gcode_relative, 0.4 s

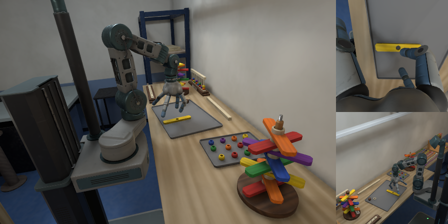R 351 260 93, 0 -1 -100, 80 -60 0, 148, tips 0 -126 136, 41 0 158, 0 41 157, -126 0 136. Base. Camera 177 -643 498, 14 90 -42, 98 -19 -8

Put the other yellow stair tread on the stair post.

G91 G1 X-2.8 Y10.7 Z-34.2 A-0.1 B0.2 C-1.7 S148.1
